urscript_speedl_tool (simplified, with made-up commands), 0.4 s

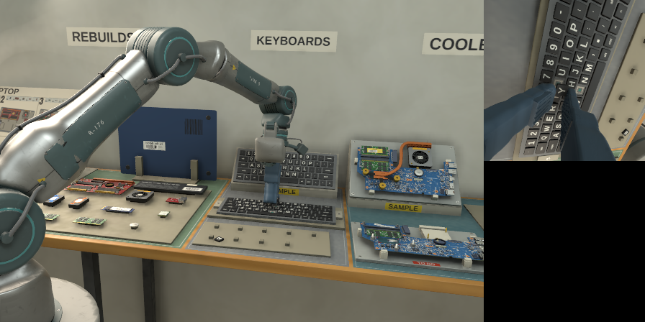R 80 390 1029, -6 95 -30, -20 -30 -93, 14. Base. Camera 427, 1 27 96, 100 -2 0

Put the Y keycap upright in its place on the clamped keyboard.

speedl(in_tool([0.000, -0.008, 0.018, 0.00, 0.02, 0.00]), a=5)
rq_move(221)
set_base([0.000, 0.000, 0.000])
